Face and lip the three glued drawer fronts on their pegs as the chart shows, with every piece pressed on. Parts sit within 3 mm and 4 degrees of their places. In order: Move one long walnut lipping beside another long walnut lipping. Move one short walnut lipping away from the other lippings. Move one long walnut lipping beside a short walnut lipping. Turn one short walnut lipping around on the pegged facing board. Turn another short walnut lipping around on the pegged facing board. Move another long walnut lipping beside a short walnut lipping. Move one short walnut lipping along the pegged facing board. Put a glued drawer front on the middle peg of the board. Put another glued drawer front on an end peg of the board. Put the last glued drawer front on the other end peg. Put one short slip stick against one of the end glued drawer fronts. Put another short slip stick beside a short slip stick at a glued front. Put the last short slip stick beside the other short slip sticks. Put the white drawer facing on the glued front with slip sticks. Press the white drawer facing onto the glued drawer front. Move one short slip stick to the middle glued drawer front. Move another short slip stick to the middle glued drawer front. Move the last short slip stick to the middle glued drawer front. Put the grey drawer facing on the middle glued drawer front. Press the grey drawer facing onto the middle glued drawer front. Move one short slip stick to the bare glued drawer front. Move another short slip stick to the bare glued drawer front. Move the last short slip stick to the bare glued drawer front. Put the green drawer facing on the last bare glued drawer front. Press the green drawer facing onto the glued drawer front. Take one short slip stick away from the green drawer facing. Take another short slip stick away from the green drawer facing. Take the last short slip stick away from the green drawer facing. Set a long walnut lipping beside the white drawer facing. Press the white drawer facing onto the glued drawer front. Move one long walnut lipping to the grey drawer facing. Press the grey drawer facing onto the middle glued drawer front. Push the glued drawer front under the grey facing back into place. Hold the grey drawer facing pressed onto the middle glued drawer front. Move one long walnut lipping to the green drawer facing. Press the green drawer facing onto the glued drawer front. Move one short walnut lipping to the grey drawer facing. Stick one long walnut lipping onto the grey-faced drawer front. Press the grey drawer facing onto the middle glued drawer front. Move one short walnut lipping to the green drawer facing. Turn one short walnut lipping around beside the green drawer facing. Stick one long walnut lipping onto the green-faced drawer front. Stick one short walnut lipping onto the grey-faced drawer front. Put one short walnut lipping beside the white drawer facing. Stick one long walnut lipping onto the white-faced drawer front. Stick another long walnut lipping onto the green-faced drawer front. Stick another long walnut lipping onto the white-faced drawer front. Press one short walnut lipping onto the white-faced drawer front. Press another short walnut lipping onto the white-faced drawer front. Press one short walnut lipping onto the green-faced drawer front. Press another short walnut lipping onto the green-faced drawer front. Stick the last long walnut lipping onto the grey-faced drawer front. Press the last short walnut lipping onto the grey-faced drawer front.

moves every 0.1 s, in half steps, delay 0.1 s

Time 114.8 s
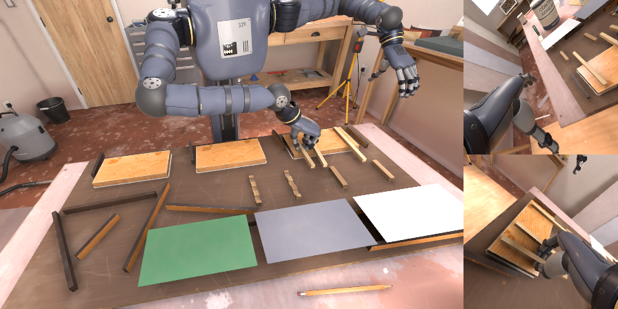C539 R552608389500600500599500514007t515535624i523557625m506557625r490543556l478542551e450551369 L630578428500600500481500598096t515529613i521378614m504377615r487376611l472383592e620523531

hold
hold
Rt501510497i499495498m500496498 L492504475
Rt501500500i501500500m501500500 L484506448
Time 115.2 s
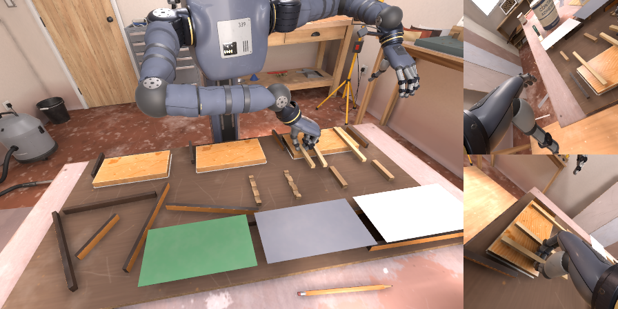C539 R552608389500600500599500514007t515535624i523557625m506557625r490543556l478542551e450551369 L630578427500600500481500598096t515529613i521378614m504377615r487376611l472383592e620523531

R499502498t500498500i501501500m500502500 L476508423
R499500498t500497500i500503500m500503500 L471508408
R492482497500502500500t500496500i500504500m499504500 L467510400500502500500
R480462492500504500500t500494500i500508500m500507500r500499502l500499501 L466510399
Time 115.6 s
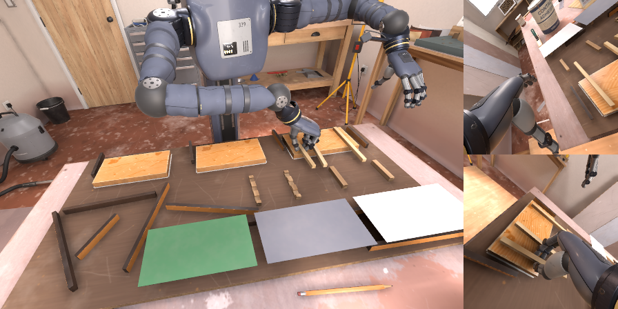C539 R551606389500600500599500514014t515532624i524560625m506560625r490543556l478542551e449550369 L623580407500600500482500598096t515529613i521378614m504377615r487376611l472383592e628527511

R455456482500510500500t500495500r501497503l500500503 L467512400
R430458470500516500500t500497500r500498506l500499503 L467514400
R414464464500518500500r500499504l501498506e410466497 L466518399499502498500e504512394
R412470465500518500500r500500503 L467522400
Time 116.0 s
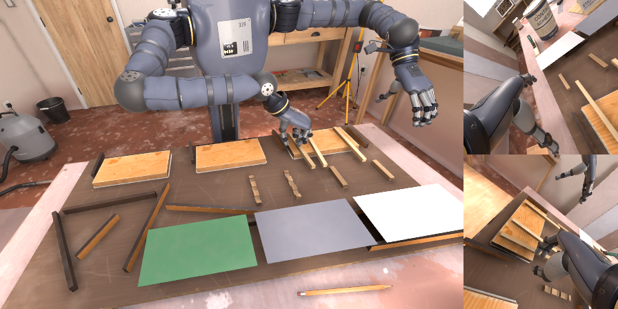C539 R540598384500600500600500505024t515527624i524566625m506566625r490540560l478541554e440546368 L617582388499600500482500598096t515529613i521378614m504377615r487376611l472383592e631530493

R428478471500516500500r500500502l500500503 L468522402
R447488479500512500500r500500502l500500502 L468524402
R472496489501508502500r500500502 L470524401500502500500
Rr500500502 L470528401
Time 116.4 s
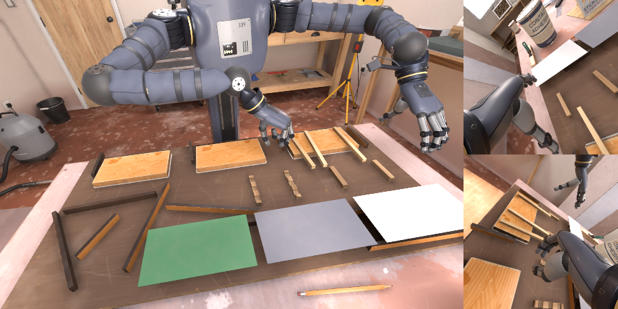C539 R526593378501600500600499494025t515527624i524566625m506566625r490540563l478540558e423542370 L610587366500600501483499599096t515529613i521378614m504377615r487376611l472383592e629533470

Rr500500502l501500501 L470530401497502499500
Rr500500502 L471534403e454514411
L471534405e447510410
L470536406e437512408
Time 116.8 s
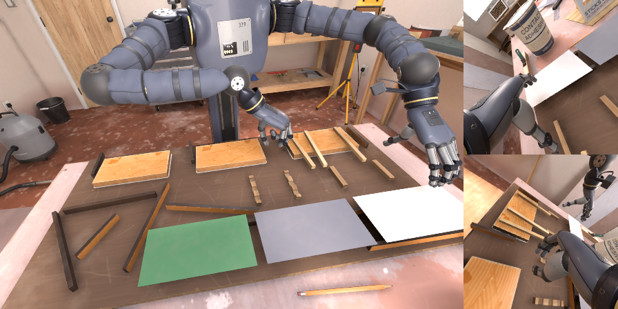C539 R526593378500600500600500493025t515527624i524566625m506566625r490540566l479539559e422541370 L603593344500600501484499599096t515529613i521378614m504377615r487376611l472383592e620538449

L470536406
L473538413499502498500
L484540439
L492540466497500499500
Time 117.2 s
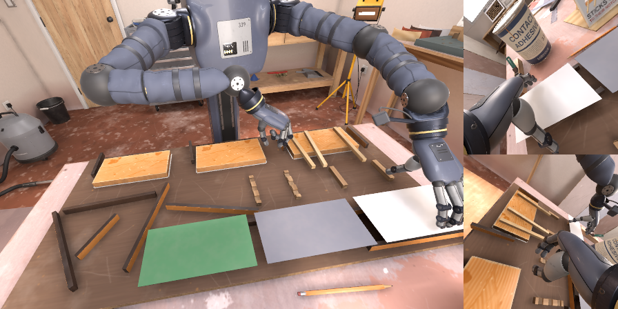C539 R525593378500600500600500493025t515527624i524566625m506566625r490540566l479539560e422541370 L597601325500600501485499599096t515529613i521378614m504377615r487376611l472383592e604541429

L500526487
L502510495
hold
hold
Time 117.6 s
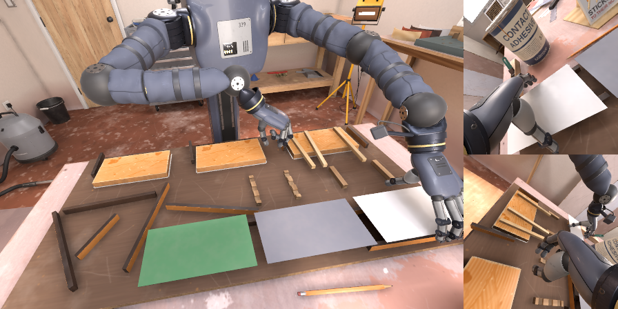C539 R526593378500600500600500493025t515527624i524566625m506566625r490540566l479539560e422541370 L597605322500600500485500599096t515529613i521378614m504377615r487376611l472383592e598544425

hold
hold
L503514501t500496502i500505503m500504503r500504503l500505504
L503526501500502500500t500489507i500513508m500512508r500512508l500512510
L500520500t500488507i500512508m500512508r500512508
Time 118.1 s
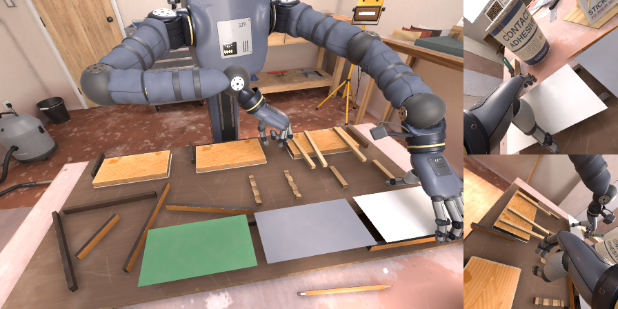C539 R525593378500600500600500493025t515527624i524566625m506566625r490540566l479539560e422541370 L597606322500600500485500599096t515528613i521379614m504378615r487377611l472384594e598545425

Lt500490506i500511507m500512507r500512507l500509506
Lt500500501i500499499m500512503r500511504
Lt501503497i500505502m500500499r500499500l500501500
L503506501t500498499i500507502r500498500
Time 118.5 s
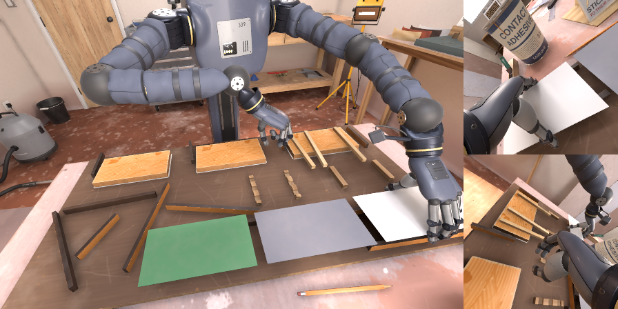C539 R525593378500600500600500493025t515527624i524566625m506566625r490540566l479539560e422541370 L597608322500600500486500599096t515523618i521386620m504392624r487390620l472397603e597546424

Lt499490502i500508503m500496499
Lt499489504m500501500r500502501
Lt499490504i499507503m500504501r500504501l499498499
L500504500t500493503i499510504
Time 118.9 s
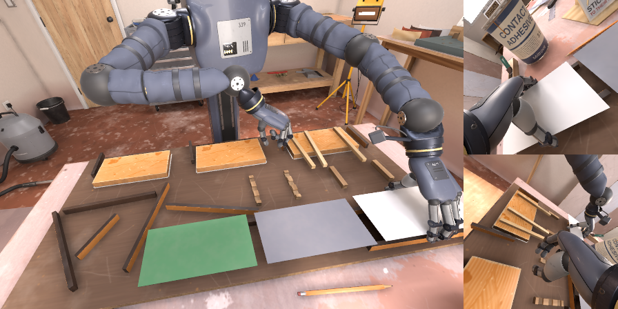C539 R525593378500600500600500493025t515527624i524566625m506566625r490540566l479539560e422541370 L597608322500600500486500599096t515521617i522387620m504391623r487388619l473399604e597546425

Lm500502501
Lt499495501i500512504
hold
hold
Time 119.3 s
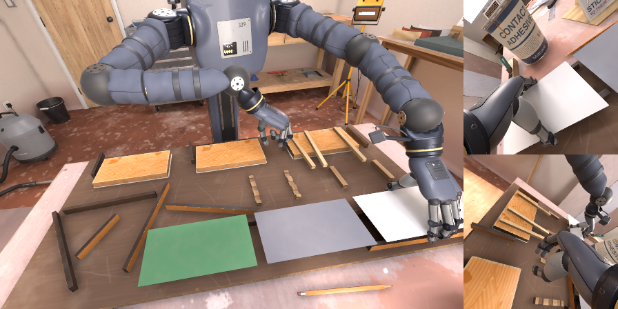C539 R525593378500600500600500493025t515527624i524566625m506566625r490540566l479539560e422541370 L597608322500600500486500599096t516520619i521386620m504392623r487389619l472398604e597546425

hold
L500494500
L500482500
L500470500t498494502r501502501
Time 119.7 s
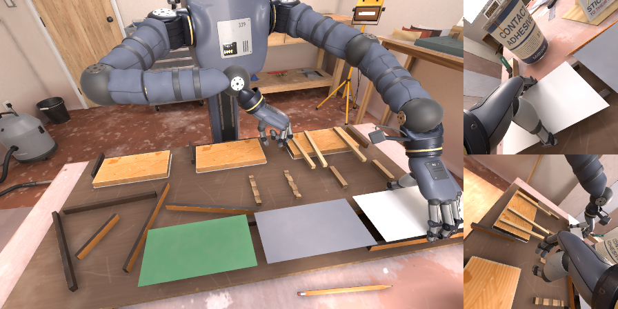C539 R525593378500600500600500493025t515527624i524566625m506566625r490540566l479539560e422541370 L597608322500600500486500599096t516520618i522387620m504392624r487389620l472398604e598546425

L500464500
L500460500
L500462500
L500476500
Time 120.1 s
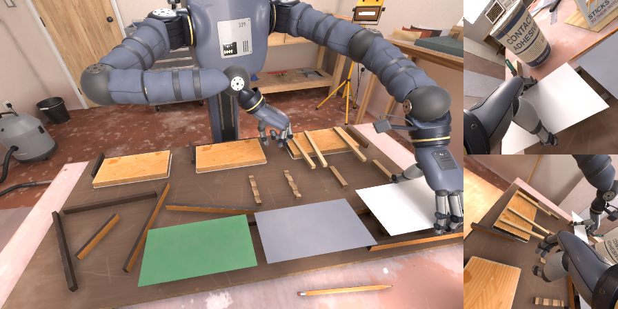C539 R525593378500600500600500493025t515527624i524566625m506566625r490540566l479539560e422541370 L597600322500600500486500599096t515520618i522388620m504392624r488389620l472398604e600542425

L500492500
hold
hold
B500500501
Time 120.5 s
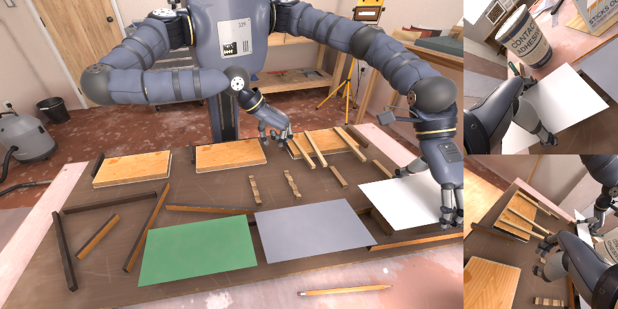C539 R525593378500600500600500493025t515527624i524566625m506566625r490540566l479539560e422541370 L597597322500600500486500599096t515520618i522388620m504392624r488389620l472398604e600541426

B500500508
B500500522
Li499510504r500504501 B500500538
L506504504 B500500551
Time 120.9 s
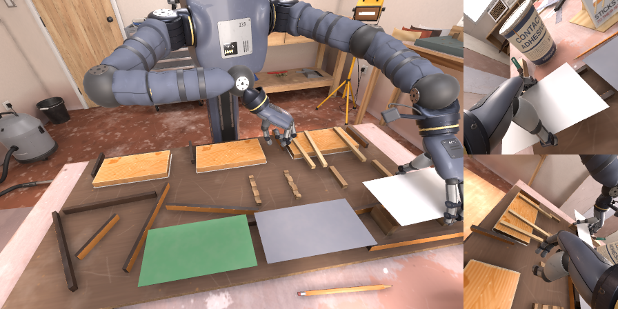C539 R530593379500600500600500498025t515527624i524566625m506566625r490540566l479539560e425541368 L603596326500600500482500598096t515520618i522388620m504392624r488389620l472398604e602541429

R504502503500498500500 B500500561
R504502503 L504502503 B500500568
Lt498495502r500502501 B500500571
B500500570
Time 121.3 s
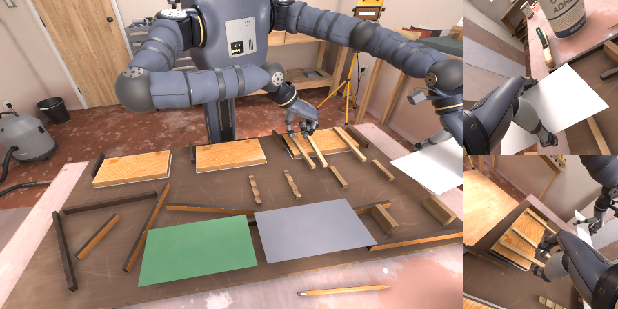C539 R549593389500600500598500517025t515527624i524566625m506566625r490540566l479539560e447541358 L632597351500600500463500593096t515520618i521387621m504392624r487390620l472398604e610541450

B500500565
B500500557
B500500546
L496500497 B500500532
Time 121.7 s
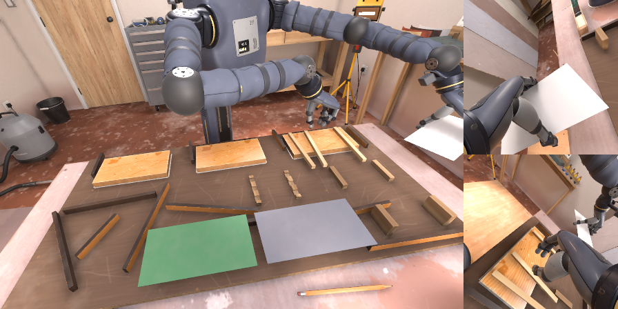C539 R566593402500600500593500536025t515527624i524566625m506566625r490540566l479539560e473541352 L655597381500600500447500585096t514521619i521387621m504392624r487389620l472398604e615541474

R496500497 B500500516
L495500494
R496502497
L499502498
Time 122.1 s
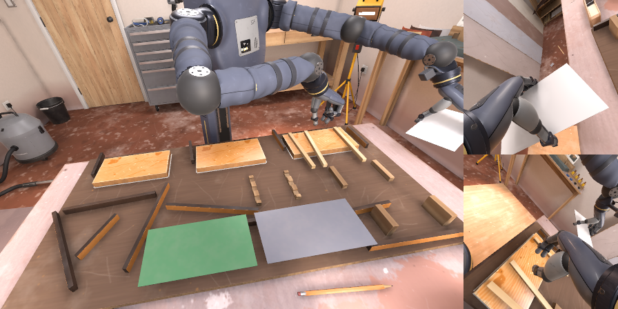C539 R569593405500600500592500540025t515527624i524566625m506566625r490540566l479539560e481541351 L658597387500600500443500582096t514521619i521387621m504392624r487389620l472398604e615541481

hold
hold
hold
R496500497 L496500500
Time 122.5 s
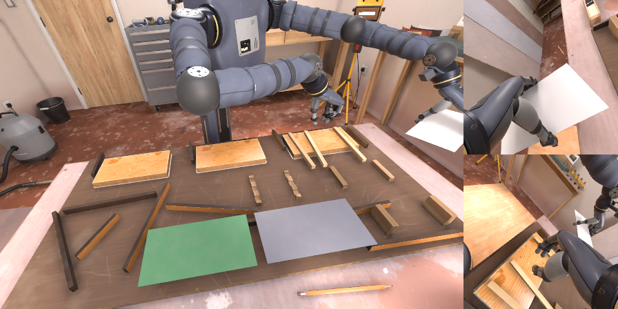C539 R569593405500600500592500540025t515527624i524566625m506566625r490540566l479539560e481541351 L659597387500600500443500582096t514521619i521387621m504392624r487389620l472398604e615541481

R485494483500504500500 L475498503500504500500
R471486467500510500500 L451496508500508500500
R456480450500516500500 L425494514500510500500t500494501r500504501
R444476436500520500500 L406494517500514500500
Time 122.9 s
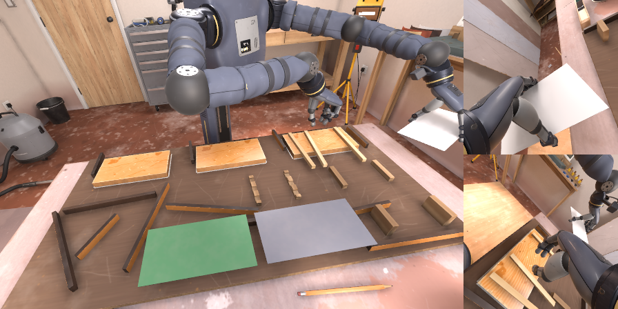C539 R565591400500600500594500535025t515527624i524566625m506566625r490540566l479539560e476540350 L651596388500600500446500584096t514521619i521387621m504392624r487389620l472398604e617541485

R439474430500522500500 L396496519500516500500
R438476428500522500500 L395498518501516502500e510494531
R437480426500522500500 L396502519501514502500e508494525
R437484426500522500500 L395504518501516502500e504500518
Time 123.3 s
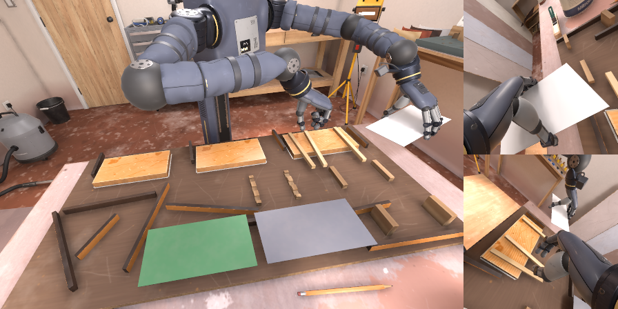C539 R552585385500600500598499519025t515527624i524566625m506566625r490540566l479539560e456536350 L629595392501600500456500590096t516520618i521387621m504392624r487390620l472398604e620541494

R435488427501522502500 L393508519501516502500e502506513
R435492425499522503500 L395508518501516502500t497495502r500502501e500504504
R437494426498522501500 L398512519501516502500e498504496
R442496431500522500500 L397514517500516500500
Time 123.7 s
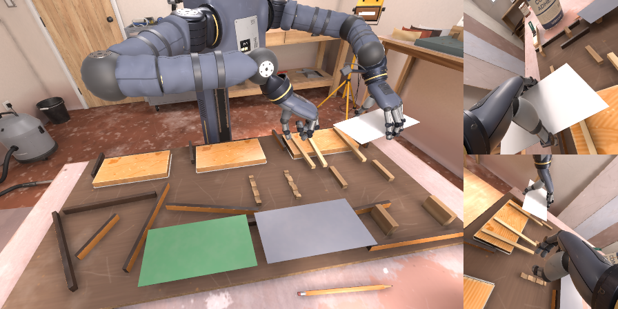C539 R536582366500600500600500500025t515527624i524566625m506566625r490540566l479539560e433531355 L603596396500600500468500595096t515521618i521388621m504392624r487390620l472398604e620542497

R452500443500518500500 L396518519500514500500
R465502459500512500500 L398522519501514502500
R481502478 L401524517501516502500
R494502492498502501500 L405524515500514500500
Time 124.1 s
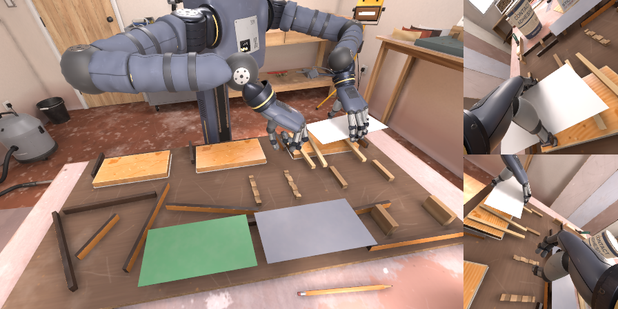C539 R528582357501600500600499490025t515527624i524566625m506566625r490540566l479539560e425529359 L583600400500600500478500597096t514521618i521388621m504392624r487389620l472398604e619546495

L427522514500510500500e489514477
L449520509503508501500
L473512504t500494501r500504501
L488506503501502502500
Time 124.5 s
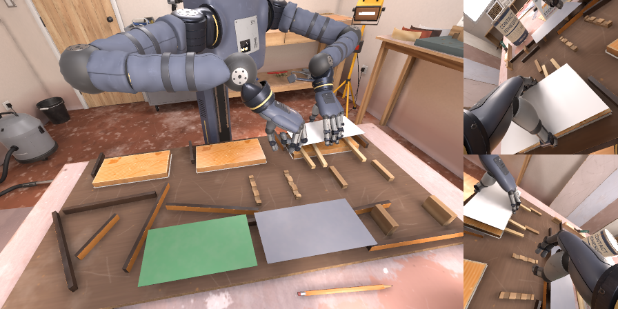C539 R528582357500600500599500490025t515527624i524566625m506566625r490540566l479539560e424529359 L569604402500600500485500599096t514521618i521388621m504392624r487389620l472398604e616550490

hold
R501502502
L502502499
hold
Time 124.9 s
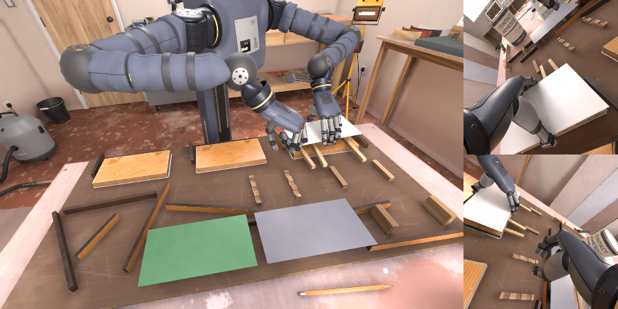C539 R528582357500600500599500490025t515527624i524566625m506566625r490540566l479539560e424529359 L568604402499600500485499599096t515520618i521388621m504392624r487390620l472398604e616551490

hold
hold
L500512500496502502500t498497501i500508503m501500500r500502501
L500520500495502504500t498499501i500507503m500499500
L502524499496502506500t498500500i500506502
